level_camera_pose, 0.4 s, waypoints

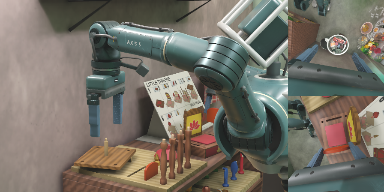R 302 473 1975, -26 92 -28, -72 0 69, 79. L -85 290 1082, 0 100 0, -36 0 -93, 110. Base. Camera 1403, 0 20 98, 100 0 0
R575618744474592472428500569079 L479573520500600500464500407110 B500500500

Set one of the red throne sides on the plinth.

R578629749474593473428500569069 B500499500
